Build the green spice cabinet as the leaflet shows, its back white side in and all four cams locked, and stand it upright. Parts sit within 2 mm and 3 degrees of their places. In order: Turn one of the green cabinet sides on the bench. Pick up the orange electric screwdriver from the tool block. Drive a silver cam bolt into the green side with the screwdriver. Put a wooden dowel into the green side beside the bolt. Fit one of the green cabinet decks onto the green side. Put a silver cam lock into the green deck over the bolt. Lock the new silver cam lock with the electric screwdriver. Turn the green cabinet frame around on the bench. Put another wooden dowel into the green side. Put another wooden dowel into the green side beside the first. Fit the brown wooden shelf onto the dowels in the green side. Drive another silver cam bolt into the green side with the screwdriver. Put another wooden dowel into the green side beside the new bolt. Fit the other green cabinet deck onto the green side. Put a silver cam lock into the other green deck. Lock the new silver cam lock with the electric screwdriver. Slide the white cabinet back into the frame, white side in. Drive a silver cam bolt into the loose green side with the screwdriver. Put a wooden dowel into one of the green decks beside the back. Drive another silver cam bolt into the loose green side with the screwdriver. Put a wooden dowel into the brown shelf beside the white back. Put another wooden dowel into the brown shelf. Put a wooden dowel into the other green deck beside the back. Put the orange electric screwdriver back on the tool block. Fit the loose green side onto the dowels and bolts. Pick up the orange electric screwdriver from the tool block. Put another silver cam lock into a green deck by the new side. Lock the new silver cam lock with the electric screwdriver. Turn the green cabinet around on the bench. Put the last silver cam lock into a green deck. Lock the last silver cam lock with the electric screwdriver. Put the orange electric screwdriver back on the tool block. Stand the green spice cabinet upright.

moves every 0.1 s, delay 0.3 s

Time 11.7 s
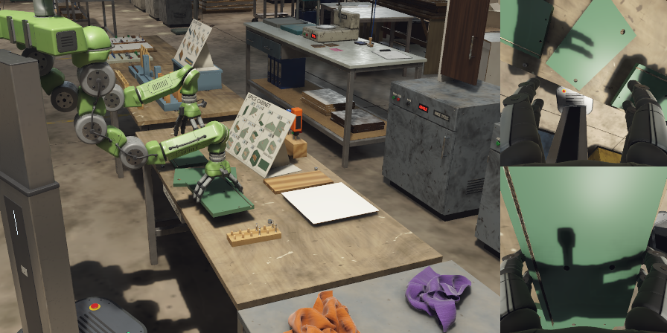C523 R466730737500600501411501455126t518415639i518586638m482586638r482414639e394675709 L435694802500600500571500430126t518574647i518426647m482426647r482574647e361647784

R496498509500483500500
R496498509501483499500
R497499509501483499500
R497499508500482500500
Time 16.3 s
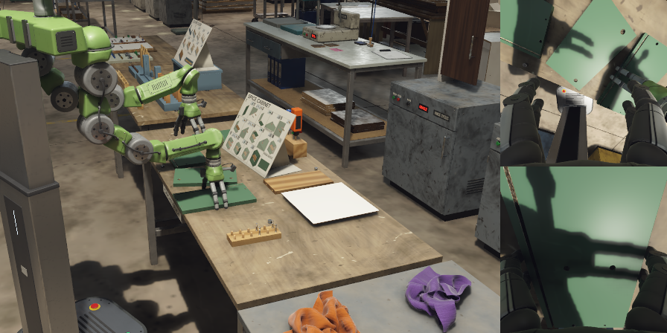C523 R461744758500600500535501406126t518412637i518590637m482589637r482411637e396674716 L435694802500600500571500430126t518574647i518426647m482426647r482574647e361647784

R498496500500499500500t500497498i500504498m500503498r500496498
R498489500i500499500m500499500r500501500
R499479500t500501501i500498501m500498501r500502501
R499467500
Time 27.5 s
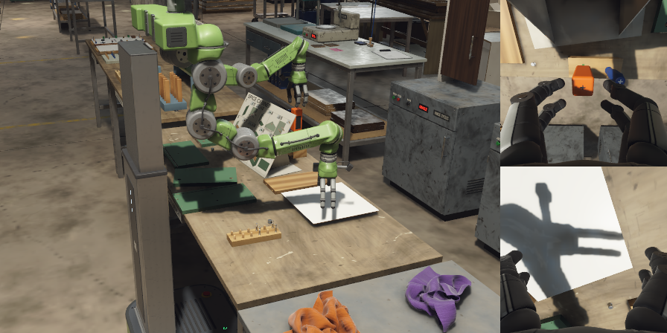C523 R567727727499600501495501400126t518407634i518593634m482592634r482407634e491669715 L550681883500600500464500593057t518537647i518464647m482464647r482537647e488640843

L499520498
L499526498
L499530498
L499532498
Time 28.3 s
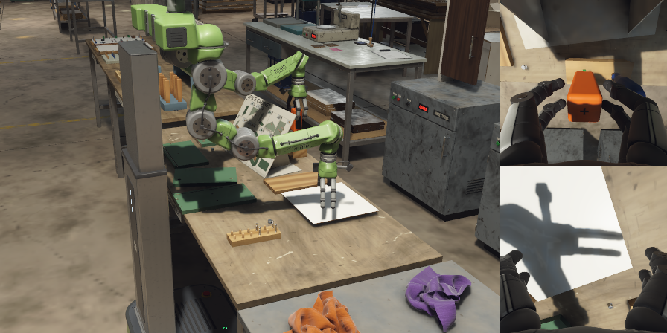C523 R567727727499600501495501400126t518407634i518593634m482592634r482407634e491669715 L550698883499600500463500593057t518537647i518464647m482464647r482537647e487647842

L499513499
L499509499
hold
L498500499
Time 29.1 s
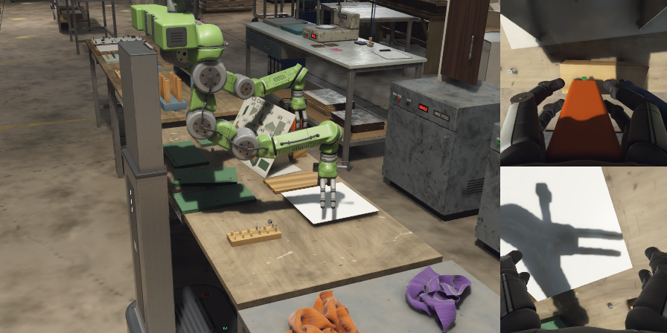C523 R567727727499600501495501400126t518407634i518593634m482592634r482407634e491669715 L550711883500600500463500593057t518537647i518464647m482464647r482537647e485651841

Lt500495500i500505500m500505500r500495500
Lt500495500i500505500m500505500r500495500
Lt500495500i500505500m500505500r500495500
Lt500500499i500505500m500505500r500495500
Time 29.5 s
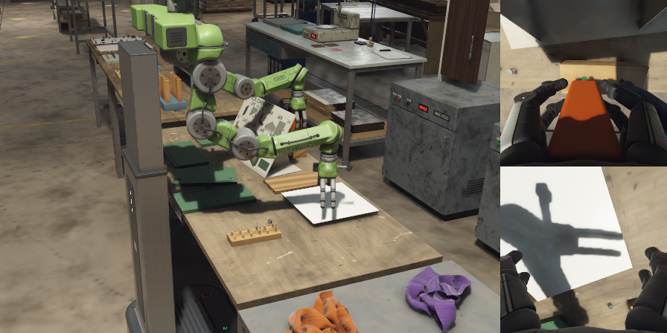C523 R567727727499600501495501400126t518407634i518593634m482592634r482407634e491669715 L550711883500600500463500593046t518530647i518469647m482469647r482531647e485651841

Lt500493498i500509498m500509498r500491498
Lt500480493i500526490m500526490r500474490
Lt500469488i500540480m500541480r500459480
Lt500467485i500544476m500544476r500455476
Lr500456477
Lr500457477
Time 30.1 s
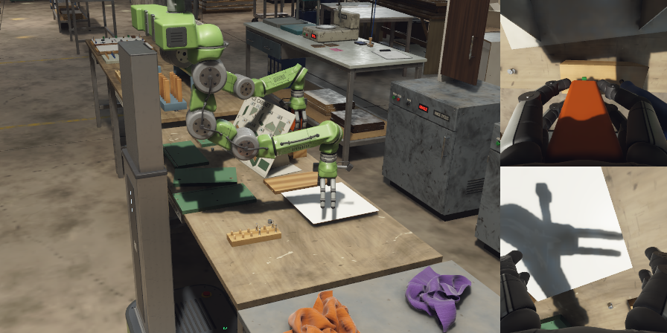C523 R567727727499600501495501400126t518407634i518593634m482592634r482407634e491669715 L550711883500600500463500593036t518526646i518474646m482474646r482526646e485651841

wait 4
L499497499
hold
hold
L499493499
L499487499
L499479499
L499472499
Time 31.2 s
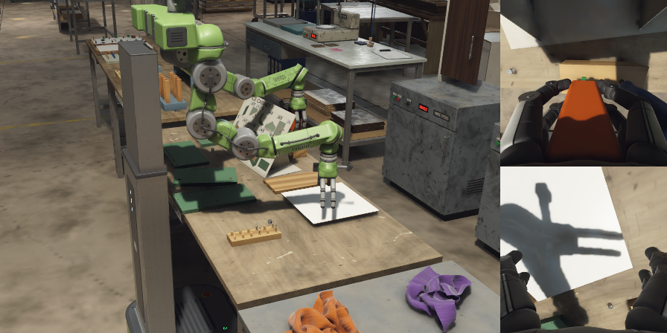C523 R567727727499600501495501400126t518407634i518593634m482592634r482407634e491669715 L550711883500600500463500593035t519526646i518474646m482474646r482526646e485651841

L498469499
L498466499
L499467499
L499470499
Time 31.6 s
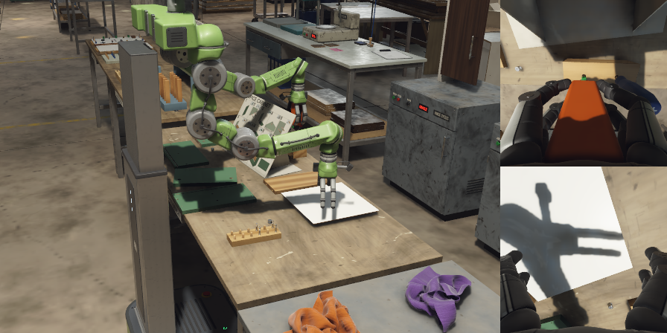C523 R567727727499600501495501400126t518407634i518593634m482592634r482407634e491669715 L551702883500600500463500593035t519526646i518474646m482474646r482525646e486650841

L499477499
L499485499
L498492499
hold
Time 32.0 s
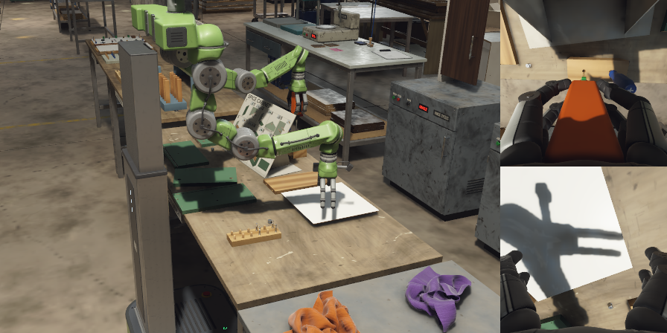C523 R567727727499600501495501400126t518407634i518593634m482592634r482407634e491669715 L551689883500600500463500593035t519525646i518474646m482474646r482525646e487645842

hold
hold
hold
hold
hold
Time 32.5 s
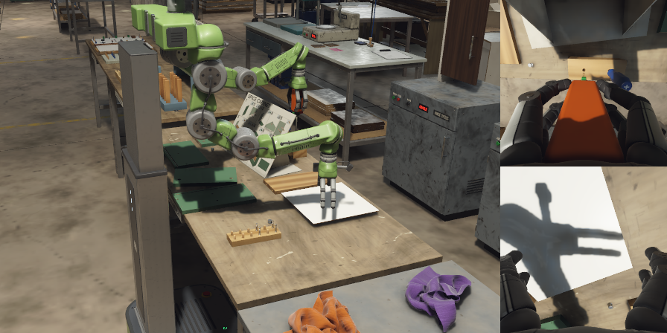C523 R567727727499600501495501400126t518407634i518593634m482592634r482407634e491669715 L551687883500600500463500593035t519525646i518474646m482474646r482525646e487644842

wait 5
R499495499 L500496493500501500500
R498488499 L503493485500502500500
R498479499 L507487473501504500500
R499470499 L510483462501507500500
R500461499 L513480454500508500500
R499456499 L514479450499509500500
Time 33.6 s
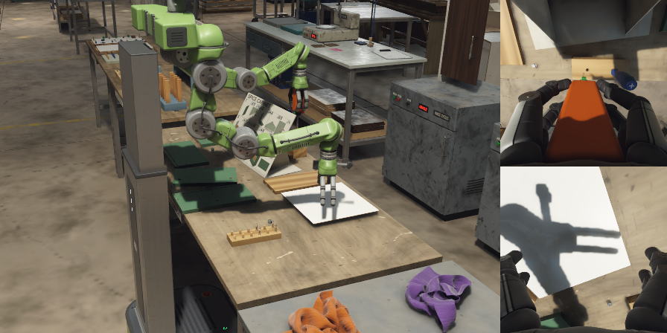C523 R566723727499600501495501400126t518408634i518593634m482592634r482407634e490669715 L552685879500600500466500594035t519526646i518474646m482474646r482525646e488644841

R499459499 L515478449500509500500
R499465499 L514478449500509500500
R499475500 L514478450500509499500
R498485500 L514479451499509499500
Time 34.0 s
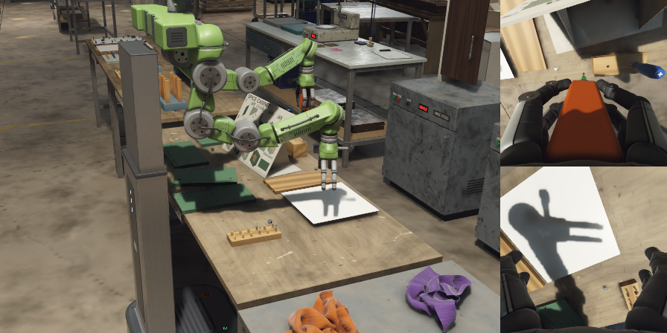C523 R567706727500600501495501400126t518408634i518593634m482592634r482407634e492662715 L558677859500600500478500597035t519525646i518474646m482474646r482525646e491642831

R498493500 L513481454499508500500
L512482459500507500500
L508486471500506500500
L503491482
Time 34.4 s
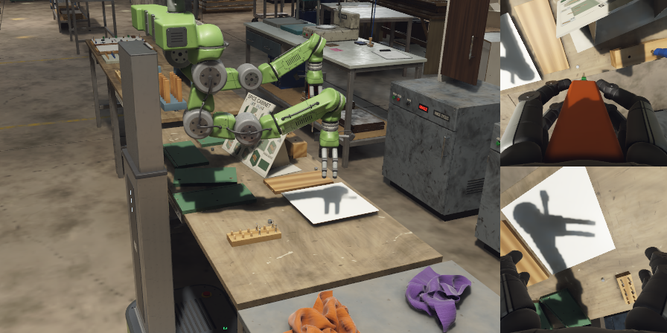C523 R567697727500600501495501400126t518408634i518593634m482592634r482407634e493656715 L565669837501600500491500600035t519525646i518474646m482474646r482525646e494636820

L500495492499501499500
hold
hold
hold
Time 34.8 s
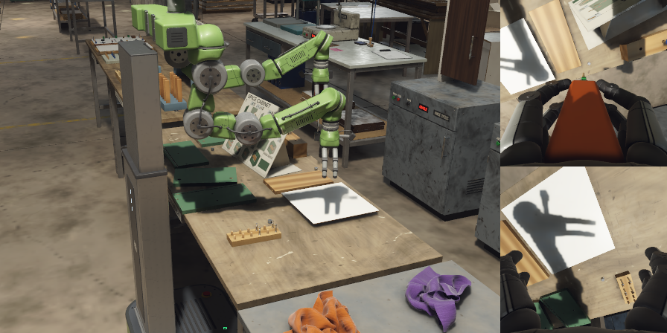C523 R567697727499600501495501400126t518408634i518593634m482592634r482407634e493655715 L569664825501600501498499600035t519525646i518474646m482474646r482525646e497630814

Le496478499
Le496478499
hold
L498498501
hold
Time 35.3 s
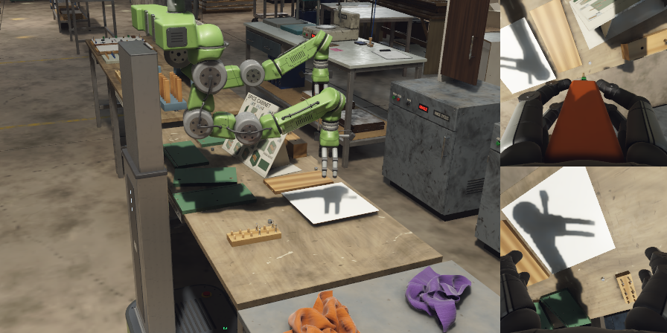C523 R567697727499600501495501400126t518408634i518593634m482592634r482407634e493655715 L569664825501600500498500600035t519525646i518474646m482474646r482525646e497630814

hold
hold
B499499500
B495496500
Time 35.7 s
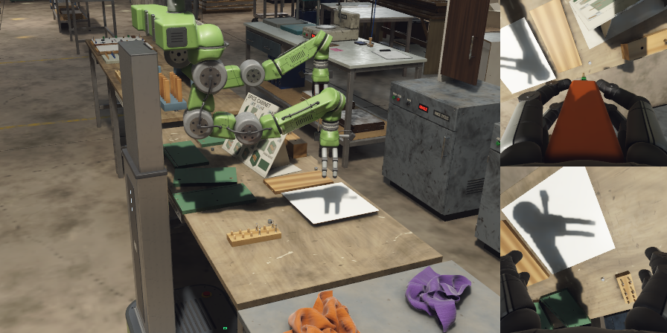C523 R567697727499600501495501400126t518408634i518593634m482592634r482407634e493655715 L569664825501600500498500600035t519525646i518474646m482474646r482525646e497630814

B490491500
B485485500
B481480500
L496496495501501500500 B476476499
B472472499
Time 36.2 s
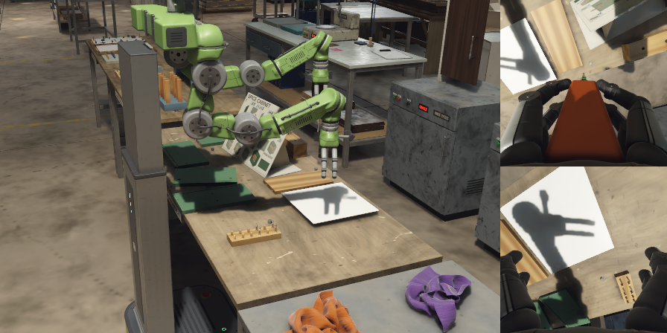C523 R566697725499600501495501400126t518408634i518593634m482592634r482407634e492655712 L568665824501600500498500600035t519525646i518474646m482474646r482525646e496630811

B468467499
B464464500
B461461499
B458458499
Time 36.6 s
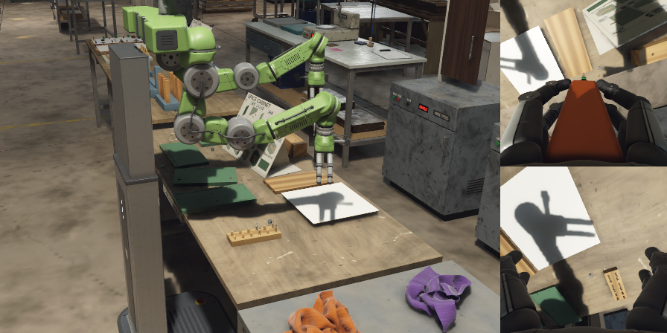C523 R559697711499600501495501400126t518408634i518593634m482592634r482407634e486655699 L562664810501600500499500600035t519525646i518474646m482474646r482525646e490630798

B456456499
B454454499
B452451499
B450450499
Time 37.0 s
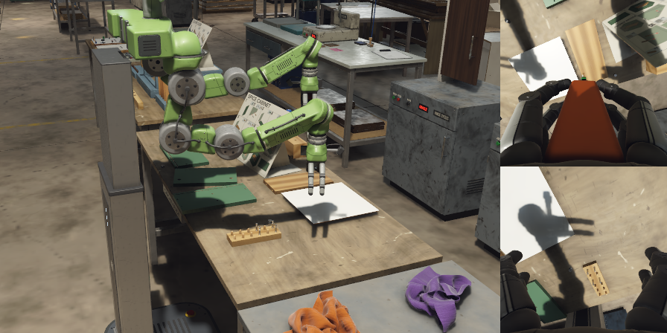C523 R550697689499600501495501400126t518408634i518593634m482592634r482407634e476655677 L553664787501600500499500600035t519525646i518474646m482474646r482525646e481630775

B449450499
B450450499
B451450499
B451450499
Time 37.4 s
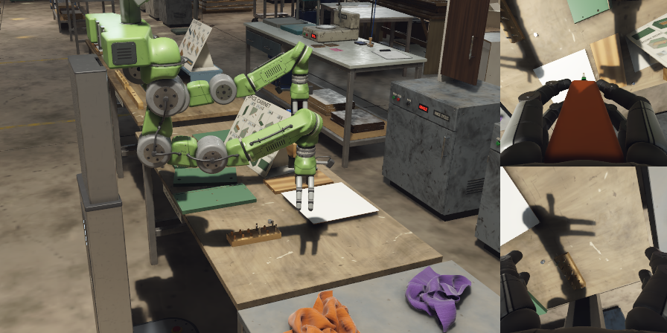C523 R538697661499600501495501400126t518408634i518593634m482592634r482407634e464655649 L541664759501600500500500600035t519525646i518474646m482474646r482525646e469630748

B452452499
B454454499
B456456499
B459458499
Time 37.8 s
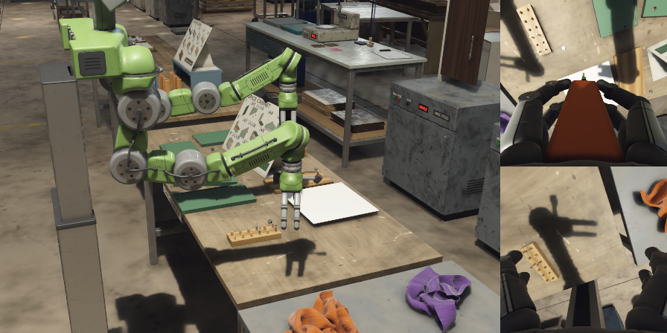C523 R525697631499600501494501400126t518408634i518593634m482592634r482407634e452655620 L528664730501600500500500600035t519525646i518474646m482474646r482525646e457630719

B461461499
B465465500
B469469500
B473473499
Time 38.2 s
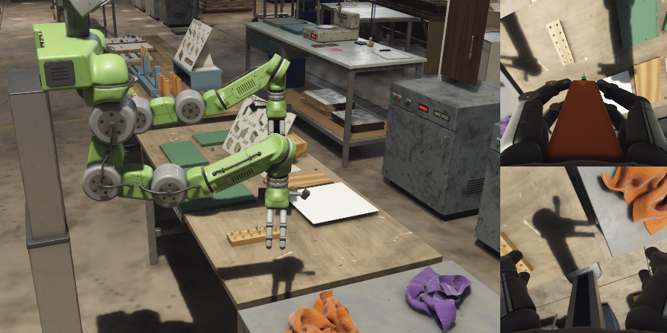C523 R514697605499600502494502400126t518408634i518593634m482592634r482407634e440655594 L517664704501600501500499600035t519525646i518474646m482474646r482525646e446630693

B477478499
R499499501 B482482500
B487487500
B492492500
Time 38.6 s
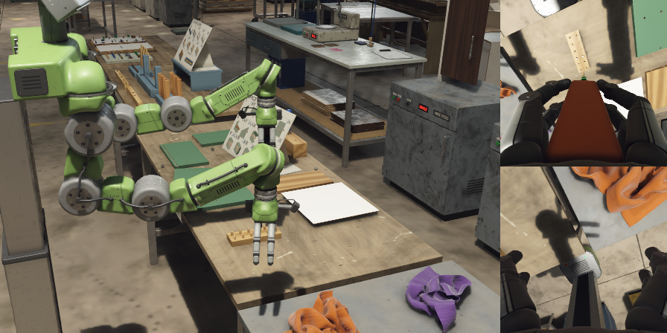C523 R506697587499600502494502400126t518408634i518593634m482592634r482407634e432655576 L509664685501600501500499600035t519525646i518474646m482474646r482525646e438630675

B497496500
hold
hold
hold
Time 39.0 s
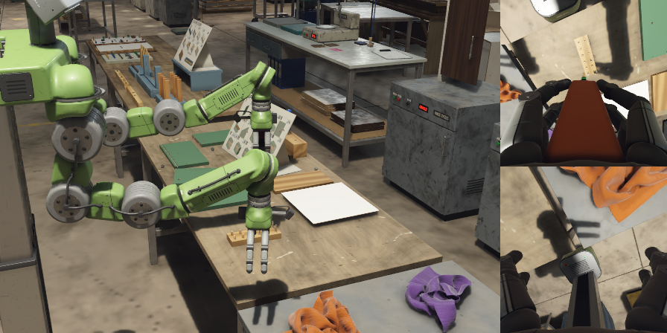C523 R502697578499600502494502400126t518408634i518593634m482592634r482407634e429655568 L506664677501600501500499600035t519525646i518474646m482474646r482525646e434630667

hold
hold
hold
hold
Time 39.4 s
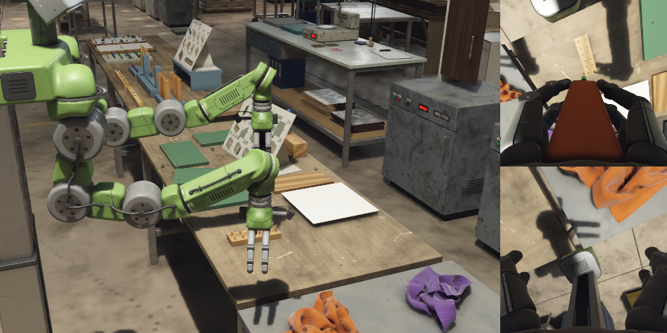C523 R503697579499600501494501400126t518408634i518593634m482592634r482407634e429655568 L506664678501600500500500600035t519525646i518474646m482474646r482525646e434630667

Lt499469486i501544476m501544476r501457477
hold
hold
hold
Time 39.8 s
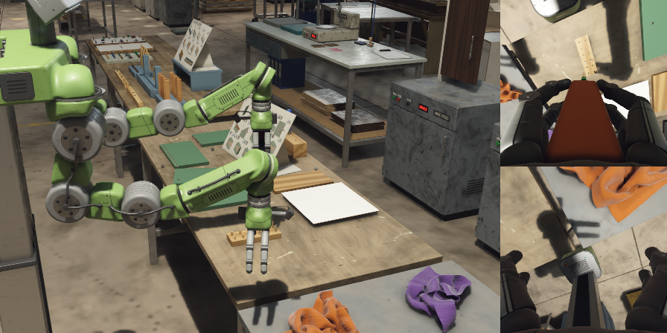C523 R502697578499600501494501400126t518408634i518593634m482592634r482407634e429655568 L506664677501600500500500600035t519525646i518474646m482474646r482525646e434630667

hold
hold
L498503500
L497509501
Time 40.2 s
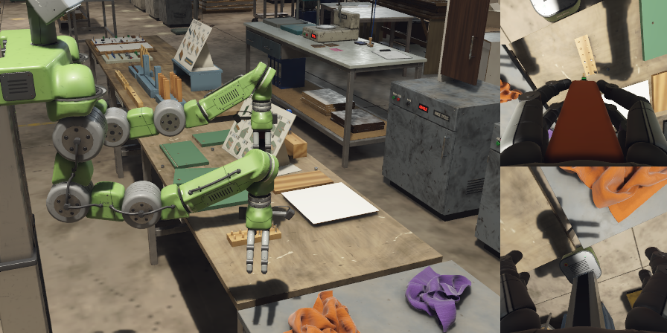C523 R502697579499600501494501400126t518408634i518593634m482592634r482407634e429655568 L506664677501600500500500600035t518526646i518475646m482474646r482525646e434630667

L497519502e498513501
L497528503500499500500e494516501
L496536502e493520501
L495541502500499500500
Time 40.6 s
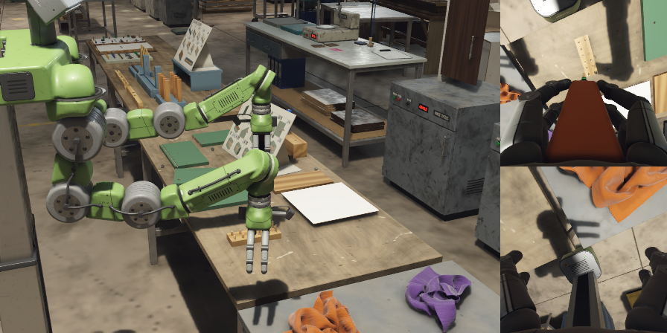C523 R502697579499600501494501400126t518408634i518593634m482592634r482407634e429655568 L506668677501600500500500600035t518526646i518475646m482474646r482525646e434632667

L496539502
L497532502500499499500
L497521502
L497512501
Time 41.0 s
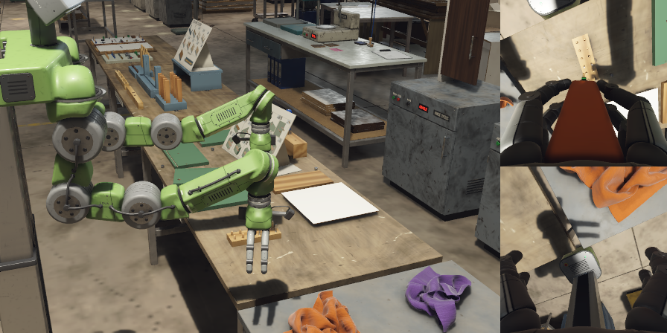C523 R502697579499600501494501400126t518408634i518593634m482592634r482407634e429655568 L505685678500600500499500600035t518526646i518475646m482474646r482525646e431641667

L498504500
hold
L498498500
hold
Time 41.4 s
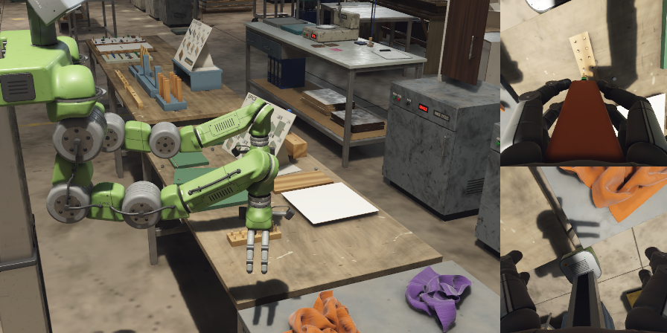C523 R502697579499600501494501400126t518408634i518593634m482592634r482407634e429655568 L505694679501600500498500600035t518526646i518475646m482474646r482525646e429648667

hold
hold
hold
L499498501
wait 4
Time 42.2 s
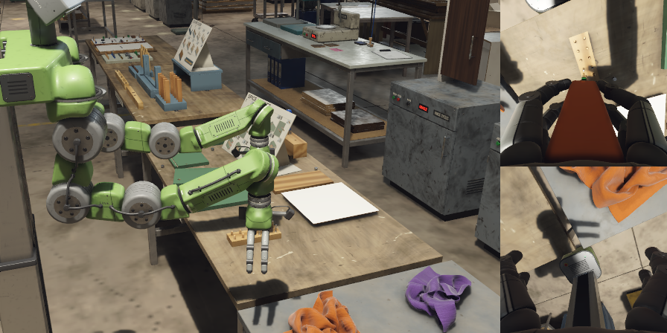C523 R502697579499600501494501400126t518408634i518593634m482592634r482407634e429655568 L505694679501600500498500600035t518526646i518475646m482474646r482525646e429649667

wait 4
R499499501
hold
hold
hold
L499503500499500501500
L500509500499500502500
R498499500 L501511500500500502500
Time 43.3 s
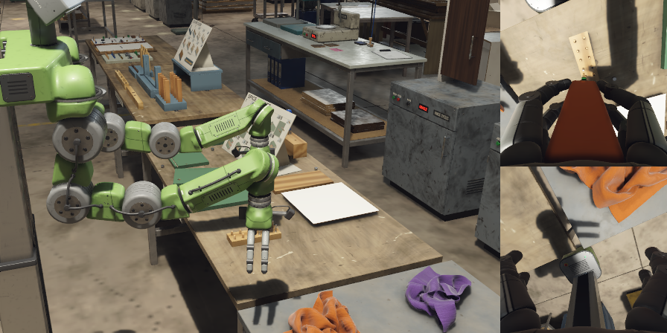C523 R502697579499600501494501400126t518408634i518593634m482592634r482407634e429655568 L505694679501600500498500600035t518526646i518475646m482474646r482525646e429649667

L500510500500500502500
L499505500
hold
hold
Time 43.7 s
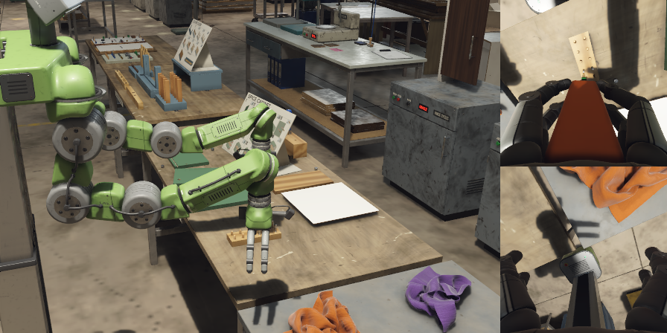C523 R502697579499600501494501400126t518408634i518593634m482592634r482407634e429655568 L505698679498600500498500600035t518526646i518475646m482474646r482525646e431648667

hold
hold
hold
hold
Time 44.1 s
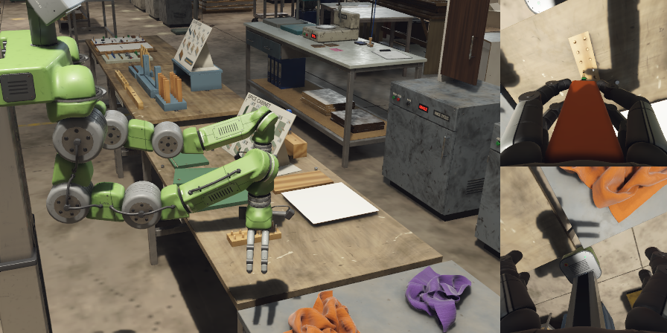C523 R502697579499600501494501400126t518408634i518593634m482592634r482407634e429655568 L505700679497600499498501600035t518526646i518475646m482474646r482525646e431648667

L499499500
L499500500
hold
hold
hold
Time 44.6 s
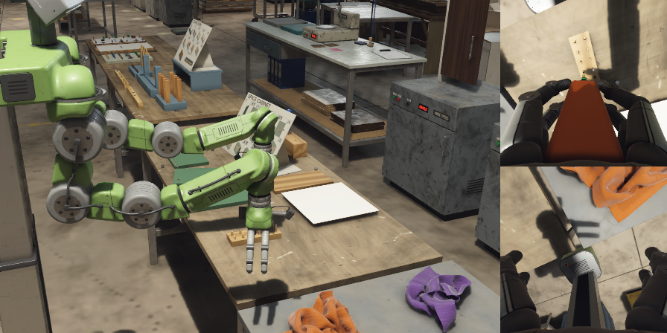C523 R502697579499600501494501400126t518408634i518593634m482592634r482407634e429655568 L506700679497600499498501600035t518526646i518475646m482474646r482525646e431648667

L499500501
L499502500
L498504500
L497504500
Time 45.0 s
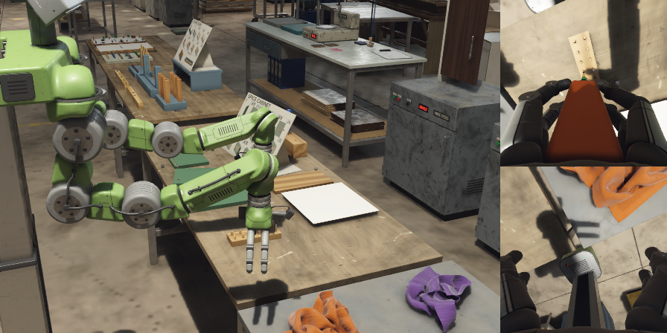C523 R502697579499600501494501400126t518408634i518593634m482592634r482407634e429655568 L506700679497600499498501600035t518526646i518475646m482474646r482525646e431648667

hold
hold
Lt501469487
hold
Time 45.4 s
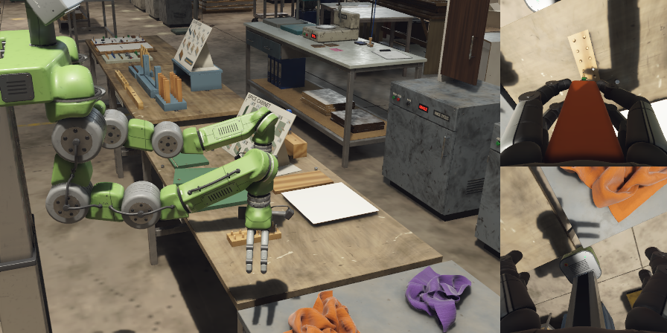C523 R502697579499600501494501400126t518408634i518593634m482592634r482407634e429655568 L506700679498600500498500600035t518526646i518475646m482474646r482525646e431648667

hold
hold
hold
hold
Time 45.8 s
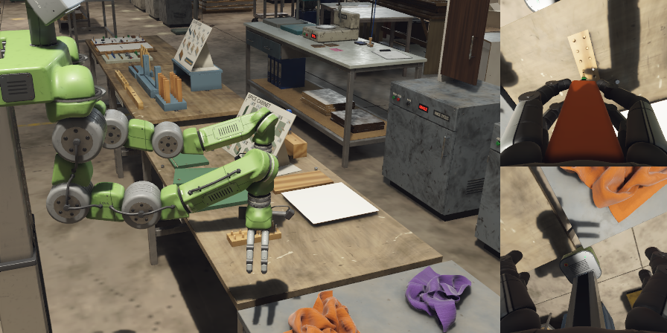C523 R502697579499600501494501400126t518408634i518593634m482592634r482407634e429655568 L506701679498600500498500600035t519526646i518475646m482475646r482526646e431648667

hold
hold
hold
hold
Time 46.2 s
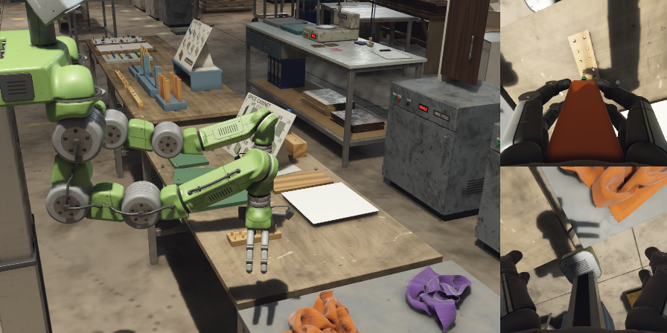C523 R502697579499600501494501400126t518408634i518593634m482592634r482407634e429655568 L506701679498600500498500600035t519526646i518475646m482475646r482526646e431648667

hold
L497499500
L498496500
L499491500
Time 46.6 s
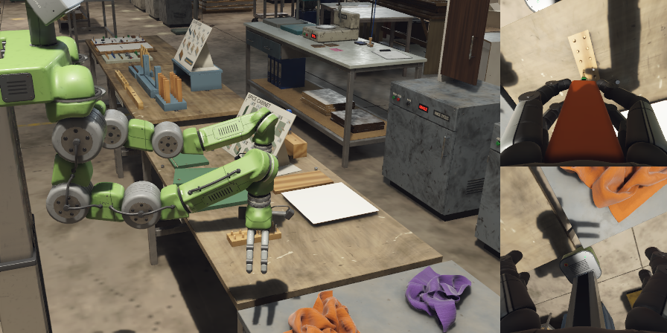C523 R502697579499600501494501400126t518408634i518593634m482592634r482407634e429655568 L506701679498600499498501600035t519526646i518475646m482475646r482526646e431648667

L499486500500500500500
L497481500
L497478499
L497480499
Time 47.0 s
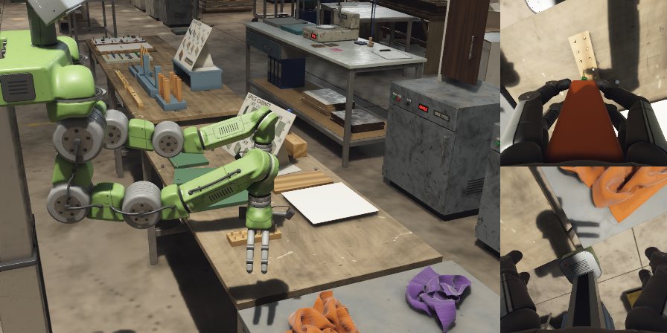C523 R502697579499600501494501400126t518408634i518593634m482592634r482407634e429655568 L506699679497600499498501600035t519526646i518475646m482475646r482526646e431648667

L497485499
L498491499
hold
hold
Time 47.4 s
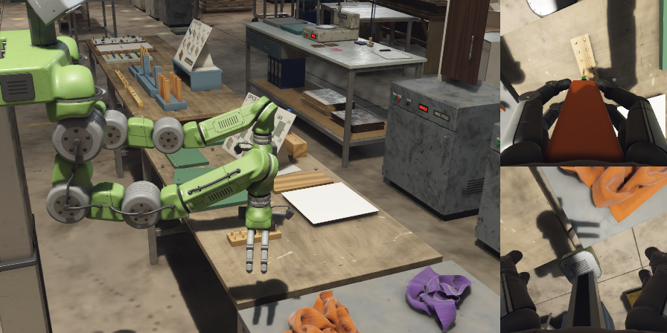C523 R502697579499600501494501400126t518408634i518593634m482592634r482407634e429655568 L505691679497600499498501600035t519526646i518475646m482475646r482526646e432645667

hold
hold
hold
hold
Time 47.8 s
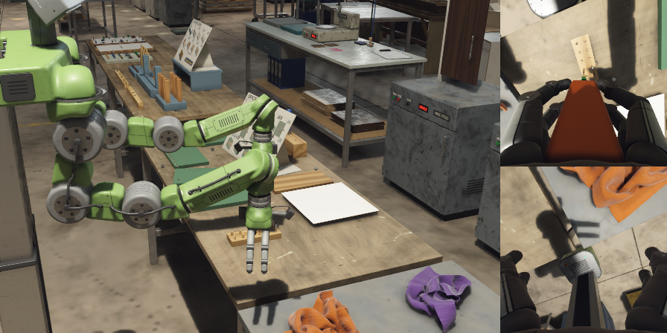C523 R502697579499600501494501400126t518408634i518593634m482592634r482407634e429655568 L505690679497600499498501600035t519526646i518475646m482475646r482526646e432644667

Rt500501501i500499501m500499501r500501501
Rt500505505i500495504m500495504r500505504
Rt500511509i500488508m500488508r500512508
Rt500516511i500484511m500484511r500516511
Rt500514508i500486509m500486509r500514509
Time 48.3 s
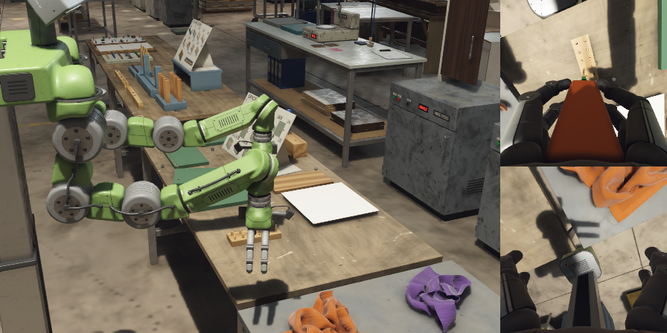C523 R502697579499600501494501400126t518408634i518592635m482592635r482408635e429655568 L505690679497600499498501600035t519526646i518475646m482475646r482526646e432644667

hold
hold
hold
hold
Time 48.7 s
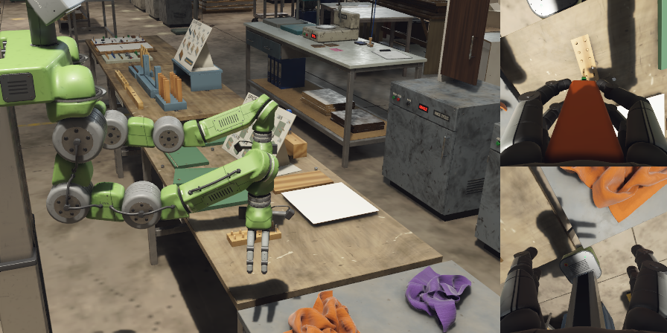C523 R502697579499600501494501400126t518425646i518577645m482577645r482423645e429655568 L505690679497600499498501600035t519526646i518475646m482475646r482526646e432644667

L498493501
L498487501
L498477500
L498468500
L499459500
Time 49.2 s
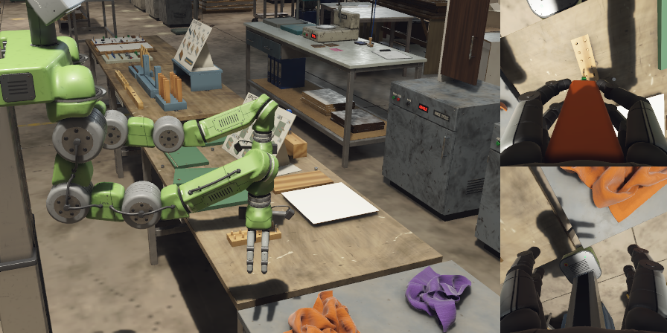C523 R502697579499600501494501400126t518427646i518574647m482574647r482426647e429655568 L505689679497600499498501600035t519526646i518475646m482475646r482526646e432643667

L498455500
L498457500
L498464500
L498474500
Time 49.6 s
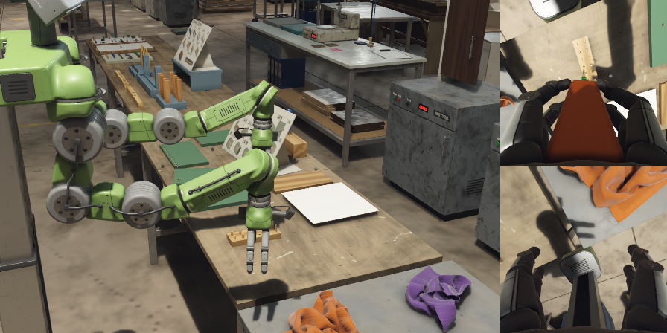C523 R502697579499600501494501400126t518427646i518574647m482574647r482426647e429655568 L505677679497600499498501600035t519526646i518475646m482475646r482526646e433636668

Re502501500 L498483500e500475500
hold
hold
hold
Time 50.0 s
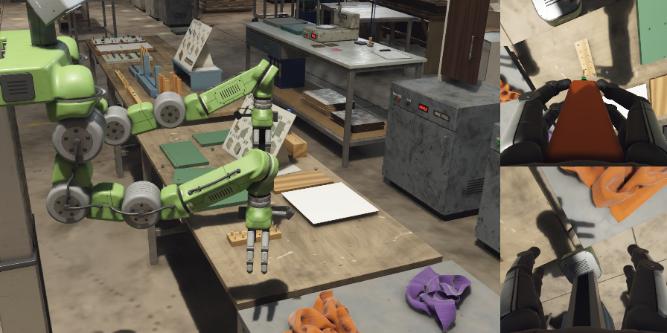C523 R502697579499600501494501400126t518427646i518574647m482574647r482426647e429655568 L505662679497600499498500600035t519526646i518475646m482475646r482526646e434623668

L498497500
hold
B499506500
B498515500
